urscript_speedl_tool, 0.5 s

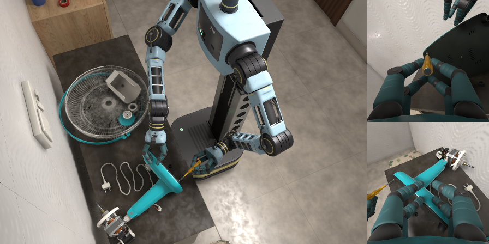R -65 1265 495, -5 70 -71, -100 1 8, 14, tips 19 -15 131, 19 15 131, -19 15 131, -19 -15 131. L 112 1331 481, -77 5 -63, -55 43 71, 7, tips 19 10 130, 19 -12 131, -19 -5 130, -19 5 130. Camera 2234, 4 88 47, 100 -4 0

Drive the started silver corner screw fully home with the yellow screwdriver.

speedl(in_tool([0.000, 0.001, 0.001, 0.00, 0.00, 0.00]), a=5) # right
rq_move(223) # right
set_thumb([0.000, 0.000, 0.000]) # right
set_index([0.000, 0.000, 0.000]) # right
set_middle([0.000, 0.000, 0.000]) # right
set_ring([0.000, 0.000, 0.000]) # right
speedl(in_tool([0.005, 0.010, -0.020, 0.05, 0.00, -0.43]), a=5) # left
rq_move(255) # left
set_thumb([-0.002, 0.004, 0.003]) # left
set_index([0.000, -0.005, 0.005]) # left
set_middle([0.000, -0.005, 0.006]) # left
set_ring([0.000, 0.004, 0.005]) # left
